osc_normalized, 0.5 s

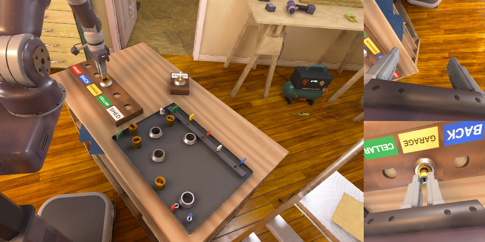R 507 -240 913, 0 0 -100, 81 59 0, 14. L 346 59 1100, 0 0 -100, 0 100 0, 94. Base. Camera -358 -466 1555, 64 -13 -76, -11 -99 7

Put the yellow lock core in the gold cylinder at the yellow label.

[0.004, 0.002, -0.076, 0.001, 0.002, -0.014, 0.87, 0.000, 0.000, 0.000, 0.000, 0.000, 0.000, -1.00, 0.000, 0.000, 0.000]
